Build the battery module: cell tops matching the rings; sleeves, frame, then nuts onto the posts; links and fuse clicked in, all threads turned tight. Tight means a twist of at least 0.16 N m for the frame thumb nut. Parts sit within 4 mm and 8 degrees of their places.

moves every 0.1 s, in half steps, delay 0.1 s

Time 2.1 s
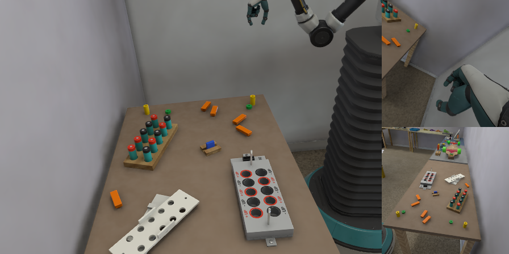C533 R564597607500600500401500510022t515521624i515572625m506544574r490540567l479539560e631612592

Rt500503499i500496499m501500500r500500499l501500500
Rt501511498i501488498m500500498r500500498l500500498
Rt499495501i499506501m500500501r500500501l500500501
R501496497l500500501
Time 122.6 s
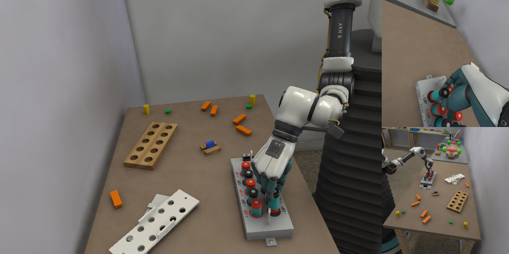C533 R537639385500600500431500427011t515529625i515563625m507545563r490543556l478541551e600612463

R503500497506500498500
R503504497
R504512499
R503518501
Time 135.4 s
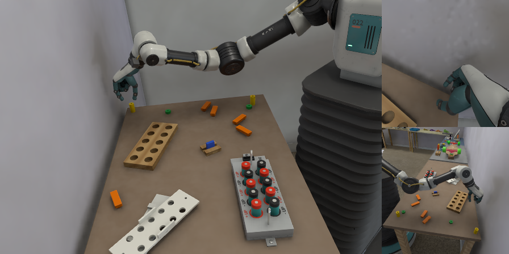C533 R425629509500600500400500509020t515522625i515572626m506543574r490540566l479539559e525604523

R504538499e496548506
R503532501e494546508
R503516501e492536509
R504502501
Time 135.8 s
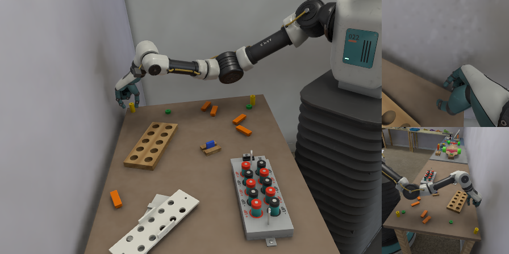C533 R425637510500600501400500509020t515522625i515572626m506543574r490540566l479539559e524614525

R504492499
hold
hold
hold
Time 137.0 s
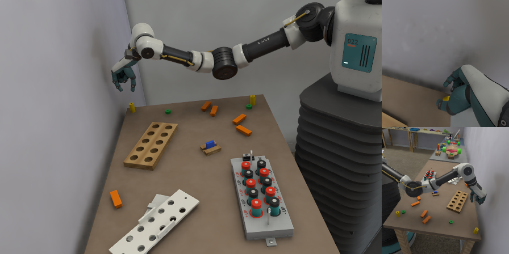C533 R423621519500600500404500526020t515522625i515572626m506543574r490540566l479539559e519609524

R485494572501540502500
R487498571501538502500
R487510571500538500500
R488528569500536500500
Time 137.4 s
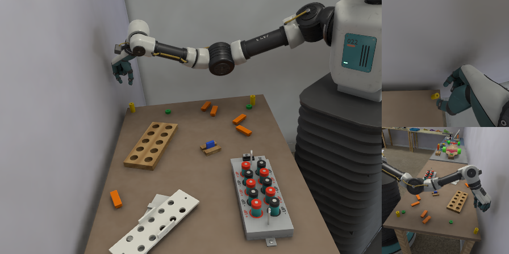C533 R420621533500600500414500551020t515522625i515572626m506543574r490540566l479539559e517604523

R490556556502530499500
R494580540503522501500
R498594521501512502500
R503592510501506502500
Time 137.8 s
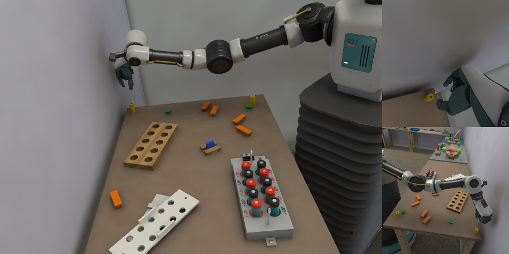C533 R417634544500600500425500566020t515522625i515572626m506543574r490540566l479539559e515600521

R506570500
R506544498
R506518498
hold
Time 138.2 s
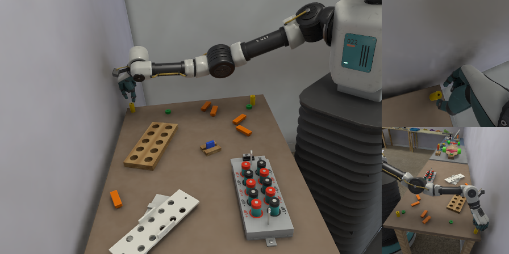C533 R417647544500600500426500567020t515522625i515572626m506543574r490540566l479539559e517604520

hold
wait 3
R508494499
hold
hold
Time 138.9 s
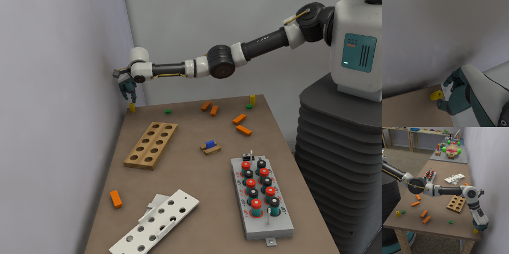C533 R417647544500600500426500567020t515522625i515572626m506543574r490540566l479539559e517605520

hold
R506510500
R506524500500498500500
R506534498
R506530498
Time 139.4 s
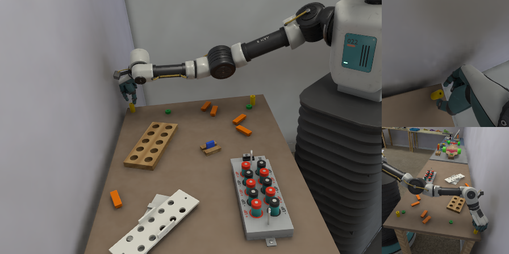C533 R417650544500600500426500567020t515522625i515572626m506543574r490540566l479539559e517606520

R506518498500500500500
hold
hold
Rt500506500i500494500
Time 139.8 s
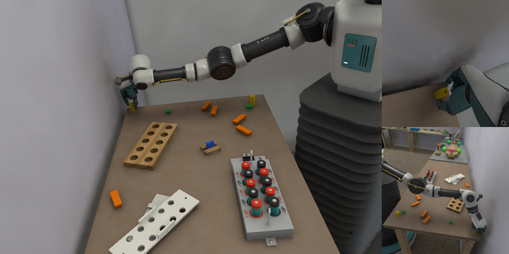C533 R417655544500600500425500567020t515522625i515572626m506543574r490540566l479539559e517606518

hold
R506496500t500506500i500494500
Rt500505500i500493500
Rt500505500i500494500
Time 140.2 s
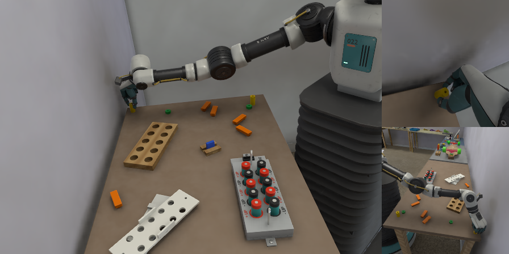C533 R417655544500600500425500567012t515528625i515566626m506543574r490540566l479539559e517606518

Rt500505500i501493500
Rt500502499i500496499
Rt501508497i502491497m500500499r500500499l500500499
Rt501513496i502486495m500500497r500500497l500500497
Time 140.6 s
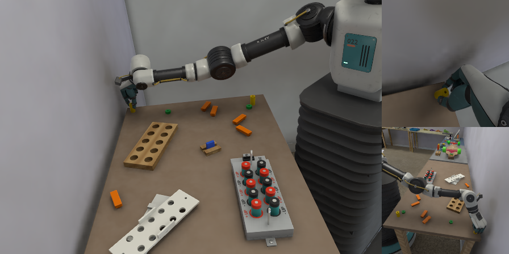C533 R417655544500600500425500567007t515530625i515562626m506543574r490540566l479539559e517606518

Rt501516495i502486495
Ri502486495m500500497r500500497
Rm500500497r500500497l501501498
Rm500500497l501501498
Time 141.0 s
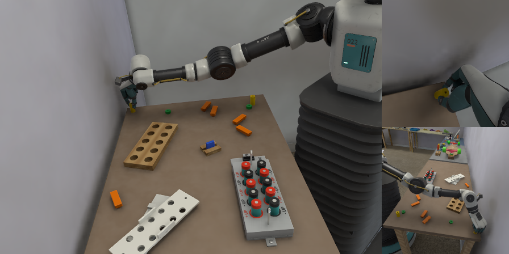C533 R417655544500600500425500567006t515531624i515561626m506543571r490540563l478540557e517606518

Rt502515496m500500497r500500497l501501498
Rm500500497r500501497l500500498
hold
R508488499m500500497r500501497l500500498
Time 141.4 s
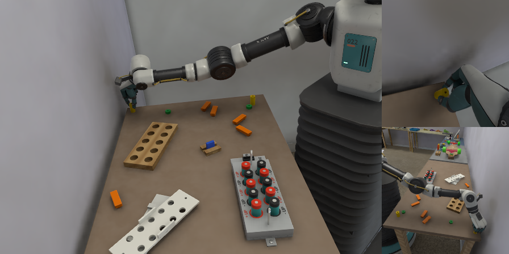C533 R417655544500600500425500567006t515531624i516561626m506544567r490541559l479541554e517606518

R508474499
R506450500m500500497r500501498l500501498
R506424500
R506402498
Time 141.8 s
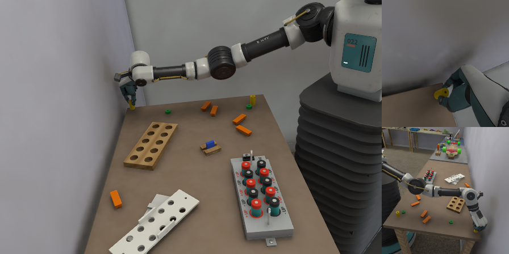C533 R417649544500600500425500567006t515531624i516561626m506544564r490541557l478541552e517606520

R510390497m500501499r500501499
R515390482500498500500
R527402460500494500500
R538424435500490500500
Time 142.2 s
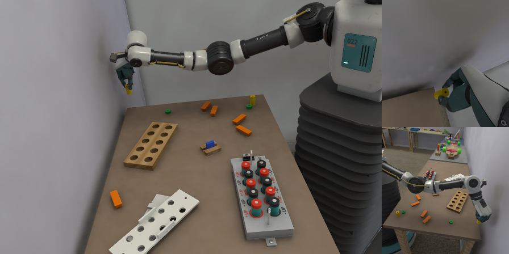C533 R418629542500600500425500566006t515531624i516561626m507545563r490542556l478541551e516602522

R549450417499488498500
R554472405499486498500
R556488400499486498500
R556496398500486500500
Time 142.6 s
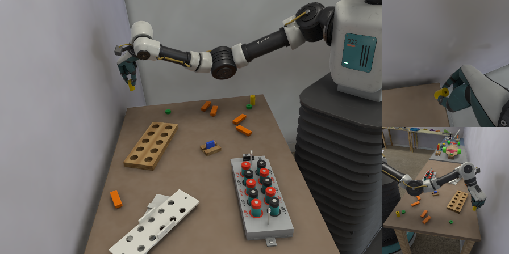C533 R427620526500600500420500560006t515531624i516561626m507545563r490542556l478541551e518607522

R556500400500486500500
R554500399499484498500
R554502399499484498500
R553508403497486499500
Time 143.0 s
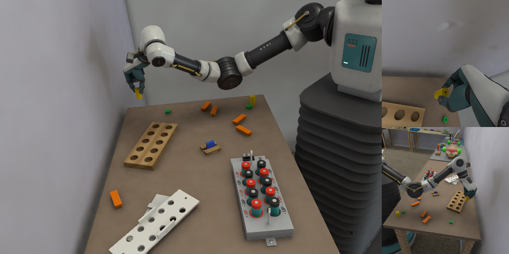C533 R437621506500600501414499551006t515531624i516561626m507545563r490542556l478541551e522616517

R551522410498488501500
R539530433500490500500
R523532459
R510522484
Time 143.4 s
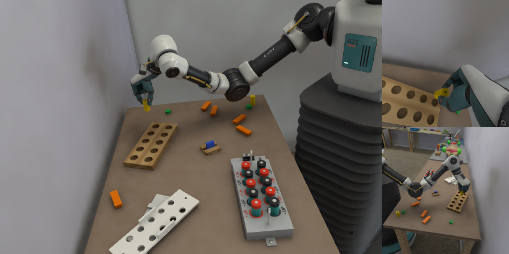C533 R446625490499600501410499544006t515531624i516561626m507545563r490542556l478541551e526624508

hold
hold
R504496499
hold
hold
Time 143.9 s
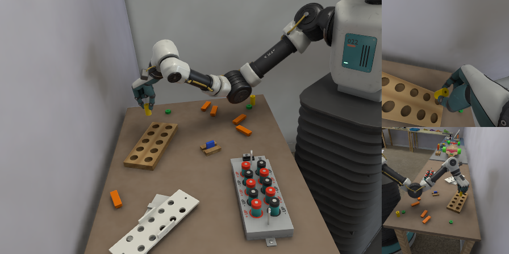C533 R446628489500600500410500544006t515531624i516561626m507545563r490542556l478541551e528625507

hold
R500496500
hold
R500496500
hold
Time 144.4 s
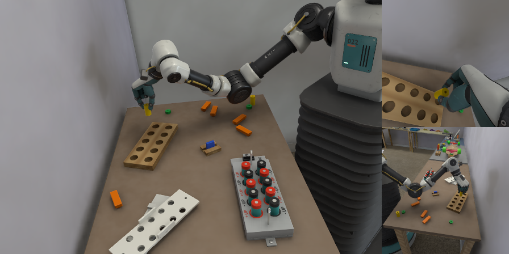C533 R446628489500600500410500544006t515531624i516561626m507545563r490542556l478541551e528625506

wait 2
R504492501
R504478501e501482504
R503460501498500501500e503462503
R502442499e504444499
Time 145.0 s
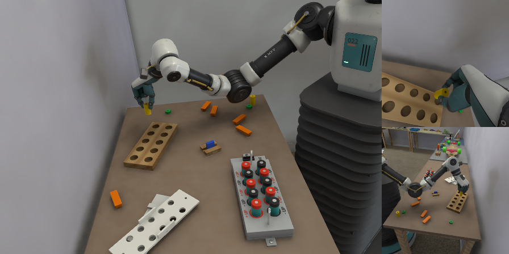C533 R446626489500600500410500544006t515531624i516561626m507545563r490542556l478541551e528625506

R504438501e503442497
R504440499e503444495
R502450499e503448497
R502456499e506452500
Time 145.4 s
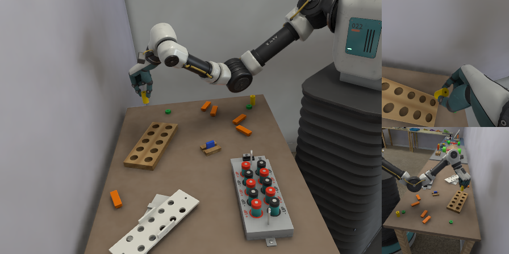C533 R446614489500600499410500544006t515531624i516561626m507545563r490542556l478541551e528613506

R502456499e506452500
R504456499e506452500
R504456499e506452500
R504458499e507454502
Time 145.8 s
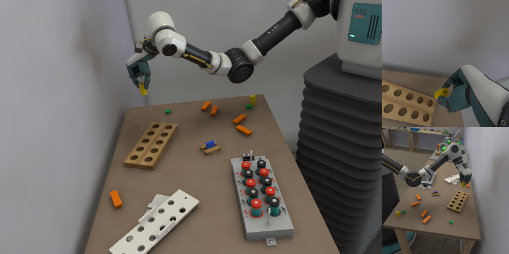C533 R446606489500600500410500544006t515531624i516561626m507545563r490542556l478541551e529604505

R502468499e508458504
hold
R503496501
hold
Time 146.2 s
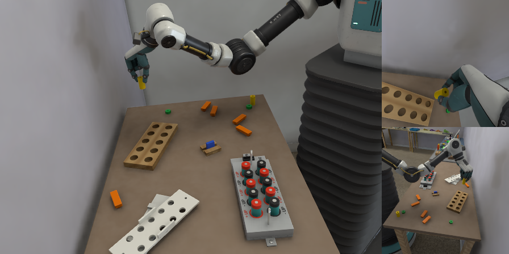C533 R446601489500600500410500544006t515531624i516561626m507545563r490542556l478541551e531596505

hold
hold
hold
B499502500
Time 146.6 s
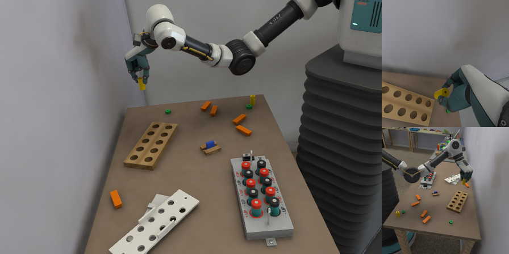C533 R446602489500600500410500544006t515531624i516561626m507545563r490542556l478541551e531597505

B498508498
B496517495
B495527492
B493536490
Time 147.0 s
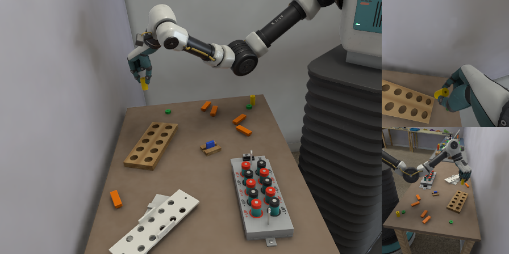C533 R449602489500600499411500545006t515531624i516561626m507545563r490542556l478541551e534597504

B491543488
B489549487
B488555485
R501498502502500499500 B488560484
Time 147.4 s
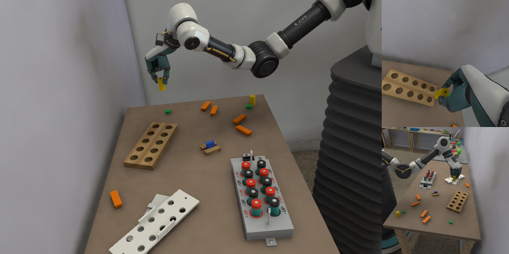C533 R465602483500600500412500548006t515531624i516561626m507545563r490542556l478541551e548597496

B488562483
B487564482
B487564482
B487563483
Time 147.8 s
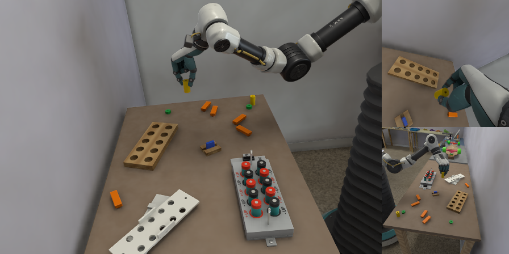C533 R487602475500600501415500553006t515531624i516561626m507545563r490542556l478541551e570596484

Rt503515495r499501500 B487561483
R503496501 B488557484
B489553485
B490546487
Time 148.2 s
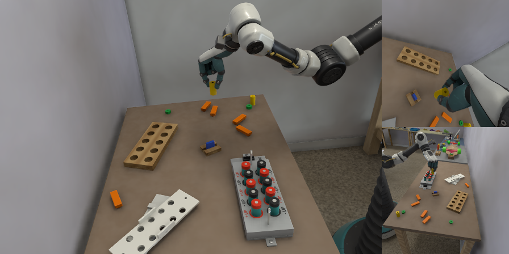C533 R508602467500600500418500557006t517532624i516561626m507545563r490543556l478541551e591596472

B492539489
B494530492
B495522494
Rt500514496 B497513497
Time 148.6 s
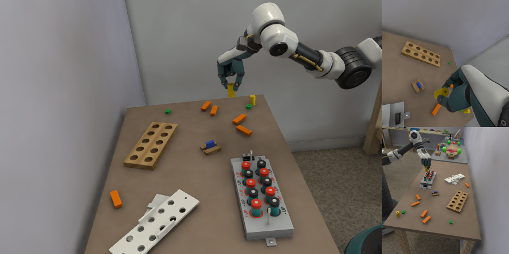C533 R520602461500600501419500559006t517532624i516561626m507545563r489543556l478541551e605596463

hold
hold
hold
hold
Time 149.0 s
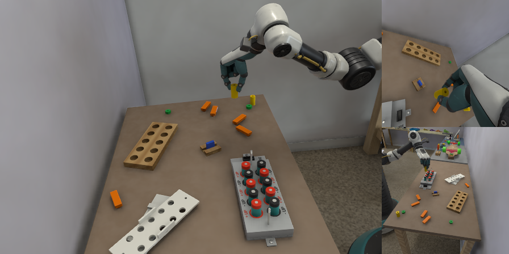C533 R521602461500600500419500559006t516531624i516561626m507545563r489543556l478541551e608596461

hold
hold
hold
hold
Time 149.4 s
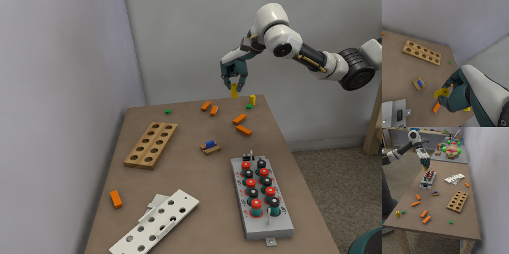C533 R521602460500600500419500559006t516531624i516561626m507545563r489543556l478541551e608596461

hold
hold
hold
R508506487500498500500
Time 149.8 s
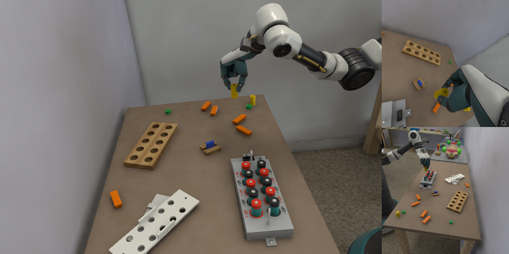C533 R521602460500600500419500559006t516531624i516561626m507545563r489543556l478541551e608596461

R512518473500496500500
R519540448500492500500
R524554429500490500500
R530570415500488500500
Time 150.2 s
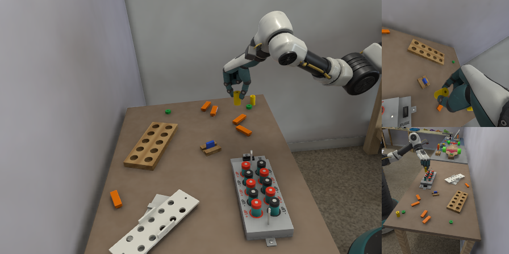C533 R523607454500600500417500556006t516531624i516561626m507545563r489543556l478541551e610599458

R528572411499488503500
R529576413498488501500t499515495
R526574424500490500500
R519560448500494500500
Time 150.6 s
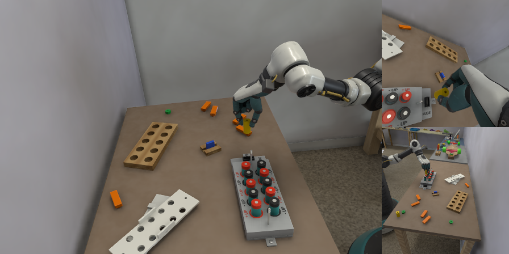C533 R528622437500600500413500550006t515531624i516561626m507545563r489543556l478541551e618608448

R512544471500496500500
R505518490t502514496i502485495
R504506499
hold
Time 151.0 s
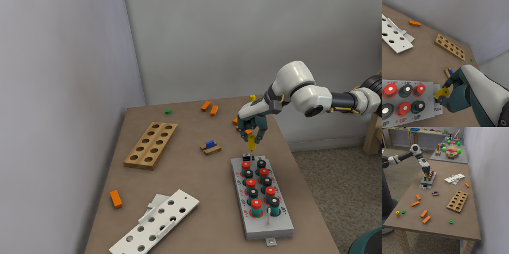C533 R530631431500600500412500547006t514532624i515561626m507545563r489543556l478541551e623611444

hold
hold
R503498497501500504500
R503502497502500506500
R503506497
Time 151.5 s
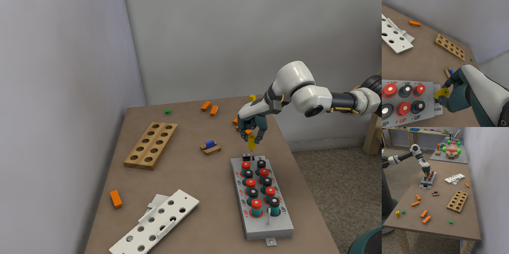C533 R530631431499600500412499547006t515531624i515561626m507545563r489543556l478541551e623611444

R502504499
R502506499
R502506499
hold
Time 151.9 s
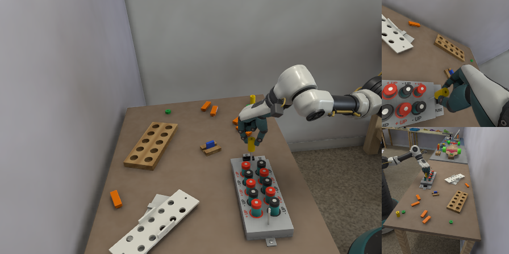C533 R530632431498600501412498547006t515531624i515561626m507545563r489543556l478541551e624612444

hold
hold
R504512499
R504528499
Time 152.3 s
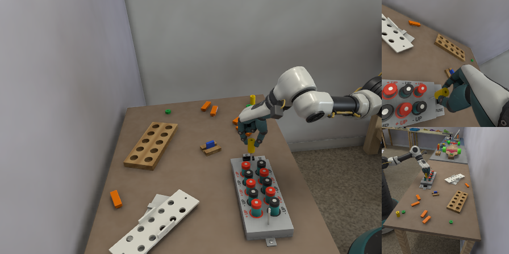C533 R530633431498600501412498547006t515531624i515561626m507545563r489543556l478541551e625612444

R504544501
R502548499501500502500
R502546499
R502538499
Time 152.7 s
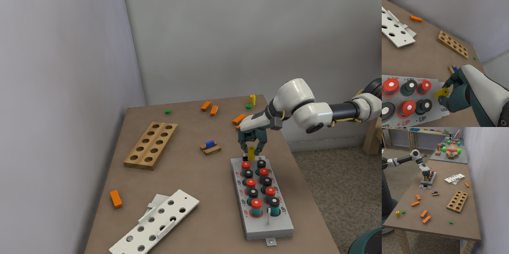C533 R530642431498600501412497547006t515531624i515561626m507545563r489543556l478541551e627614444

R503520501
R502504499
hold
hold
Rt501508498i501493498
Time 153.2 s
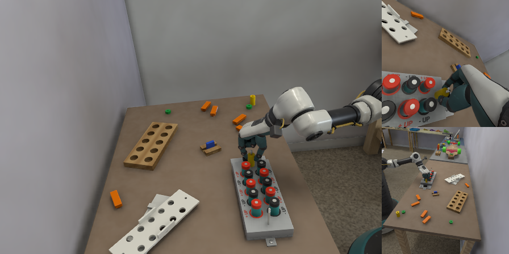C533 R530647431497600501412497547006t515531624i515561626m507545563r489543556l478541551e628615445

Rt501500500i500499500
Rt500498500i500502500
Rt500496500i500504500
Rt500493500i500508500m500500502r500499502l500499501
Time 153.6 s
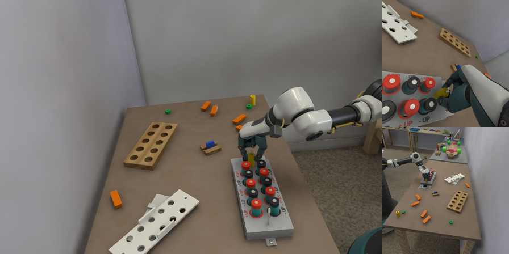C533 R530647431497600501412497547009t515529624i515563626m507545563r489543556l478541551e628615445

Ri500507500m500497504r500500504l501497503
Rt500497500i500504500m500499507r500499505l501498505
Rm500500506r501497505
Rt500501500m500501506r501497504
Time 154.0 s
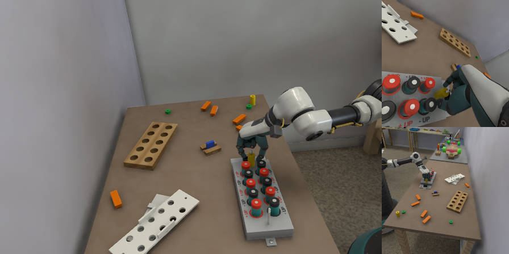C533 R530647431497600501412497547018t515524624i515570626m507543568r490542560l479539555e628615445

R504494499m500500502r500498503l500500502
R504486499m500500502r500500502
R504474499m500500502r500500502l500500502
R503464510500504500500t500498500i500501500
